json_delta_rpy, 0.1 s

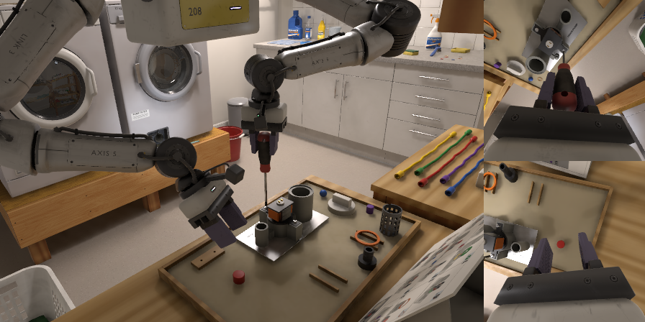R 348 -225 163, 55 25 -80, 42 -91 0, 46. L 247 -17 239, 0 0 -100, -89 -46 0, 33. Base. Camera 761 -579 570, -65 62 -43, 70 71 -4

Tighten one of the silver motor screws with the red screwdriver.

{"left": {"position": {"x": 0.7, "y": -0.5, "z": 0.6}, "rotation": {"roll": -0.1, "pitch": 0.1, "yaw": 11.1}, "grip": 0.00}}
